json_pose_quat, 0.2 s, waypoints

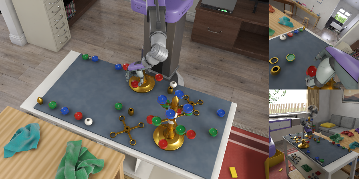R 632 217 132, 18 3 -98, 14 -99 0, 31, tips 15 11 122, 15 82 123, 7 33 77, -8 29 71, -18 31 62. Base. Camera 1430 724 1163, -56 -35 -76, -53 85 0
{"arm": {"position": [0.632, 0.217, 0.132], "rotation": [0.007, -0.993, -0.068, -0.092], "gripper": 0.031, "thumb": [0.015, 0.011, 0.122], "index": [0.015, 0.082, 0.123], "middle": [0.007, 0.033, 0.077], "ring": [-0.008, 0.029, 0.071], "little": [-0.018, 0.031, 0.062]}, "base": [0.000, 0.000, 0.000]}

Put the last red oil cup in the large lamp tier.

{"arm": {"position": [0.674, 0.207, 0.169], "rotation": [0.013, -0.988, -0.124, -0.092], "gripper": 0.037, "thumb": [0.015, 0.009, 0.122], "index": [0.015, 0.085, 0.123], "middle": [0.006, 0.036, 0.086], "ring": [-0.008, 0.031, 0.077], "little": [-0.017, 0.031, 0.068]}}
